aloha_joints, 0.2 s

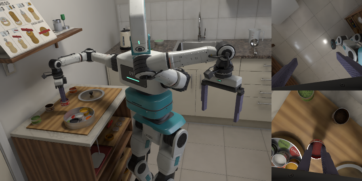R joints 92 92 -86 106 92 -96 46, 354 -495 105, 0 0 -100, -52 -86 0, 27. L joints 120 2 61 117 50 98 51, 138 507 288, 0 0 -100, 0 -100 0, 128. Torso joints 374. Base. Camera 909 885 811, -59 -68 -44, -72 69 -9
[2.096, 0.029, 1.063, 2.035, 0.880, 1.711, 0.889, 1.00, 1.613, 1.600, -1.498, 1.857, 1.600, -1.681, 0.803, 0.21, 0.374, 0.000, 0.000, 0.000]

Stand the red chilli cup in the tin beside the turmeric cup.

[2.096, 0.030, 1.064, 2.034, 0.880, 1.711, 0.889, 1.00, 1.606, 1.546, -1.466, 1.981, 1.630, -1.702, 0.982, 0.24, 0.374, 0.000, 0.000, 0.000]
